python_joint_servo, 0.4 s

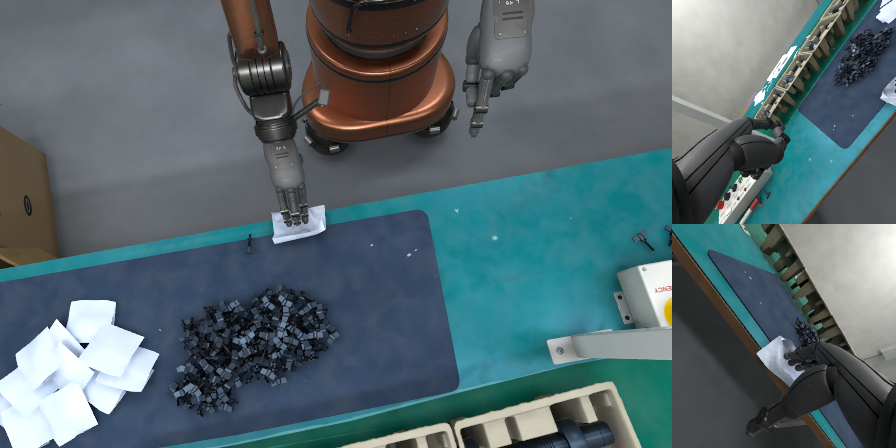R joints 4 55 -17 99 -11 -22 -7, 591 -263 16, 15 -6 -99, 99 4 14, 81, tips 13 -11 103, 18 89 104, 4 89 106, -10 90 102. L joints -46 46 -36 87 -6 23 19, 594 -10 250, 2 -1 -100, -100 9 -2, 0, tips 27 -66 79, 24 -93 102, 4 -34 54, -8 -31 50. Torso joints 70. Camera 868 -199 707, -29 -1 -96, 17 98 -6
right.servo_j([0.073, 0.952, -0.299, 1.734, -0.197, -0.390, -0.127])
right.gripper.move(0.081)
right.move_thumb(0.013, -0.011, 0.103)
right.move_index(0.018, 0.089, 0.104)
right.move_middle(0.004, 0.089, 0.106)
right.move_ring(-0.010, 0.090, 0.102)
left.servo_j([-0.803, 0.809, -0.627, 1.512, -0.105, 0.396, 0.336])
left.gripper.move(0.000)
left.move_thumb(0.027, -0.066, 0.079)
left.move_index(0.024, -0.093, 0.102)
left.move_middle(0.004, -0.034, 0.054)
left.move_ring(-0.008, -0.031, 0.050)
torso.move(0.070)

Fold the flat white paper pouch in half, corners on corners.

right.servo_j([0.233, 0.939, -0.178, 1.761, -0.433, -0.528, -0.118])
right.gripper.move(0.080)
right.move_thumb(0.013, -0.010, 0.103)
right.move_index(0.017, 0.088, 0.105)
right.move_ring(-0.010, 0.090, 0.103)
left.servo_j([-0.625, 0.900, -0.362, 1.531, -0.138, 0.156, 0.127])
left.move_index(0.025, -0.093, 0.102)
left.move_ring(-0.008, -0.032, 0.049)
